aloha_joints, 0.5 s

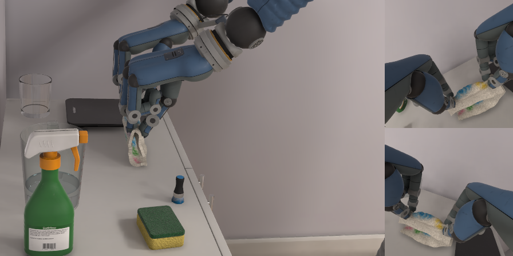R joints 117 37 42 98 -135 -26 104, 838 -208 97, 19 28 -94, 98 -3 19, 0, tips 26 60 198, 30 86 201, 11 72 101, -18 68 90. L joints 129 -20 16 84 -113 -15 133, 843 -69 100, 20 -11 -97, -98 2 -20, 0, tips 26 -58 199, 31 -85 201, 11 -72 101, -19 -69 90. Torso joints 199. Camera 1048 1180 652, -23 -89 -40, -97 21 10
[2.246, -0.348, 0.277, 1.460, -1.973, -0.253, 2.323, 0.00, 0.026, -0.058, 0.199, 0.031, -0.085, 0.201, 0.011, -0.072, 0.101, -0.019, -0.069, 0.090, 2.037, 0.643, 0.735, 1.703, -2.353, -0.449, 1.813, 0.00, 0.026, 0.060, 0.198, 0.030, 0.086, 0.201, 0.011, 0.072, 0.101, -0.018, 0.068, 0.090, 0.199]

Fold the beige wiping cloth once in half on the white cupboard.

[2.261, -0.166, 0.510, 1.698, -2.385, -0.625, 2.533, 0.00, 0.029, -0.087, 0.189, 0.035, -0.057, 0.190, 0.011, -0.072, 0.101, -0.019, -0.069, 0.090, 1.978, 0.814, 0.870, 1.930, -2.710, -0.648, 1.964, 0.00, 0.029, 0.085, 0.189, 0.035, 0.060, 0.191, 0.011, 0.071, 0.101, -0.018, 0.068, 0.090, 0.199]
